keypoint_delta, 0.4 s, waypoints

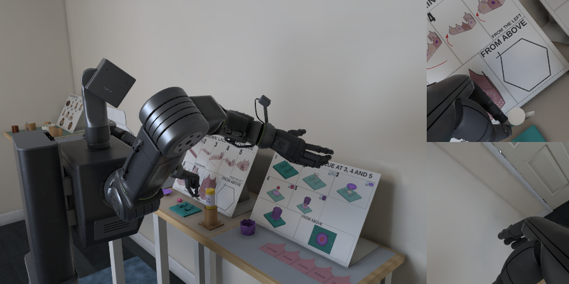R 249 242 894, 83 13 54, 46 37 -80, 81, tips 13 -10 103, 18 89 104, 3 90 105, -11 90 102, -24 88 86. L -86 588 1409, 19 98 -2, -79 13 -59, 0, tips 12 -28 105, 14 -43 105, 5 -37 60, -9 -34 54, -18 -33 48. Base. Camera 662, -1 26 97, 100 2 0

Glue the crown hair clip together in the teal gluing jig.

R500500500 L475531515463501497460506501t501496499i500501500m500500500r500500500l501500500 B500500500
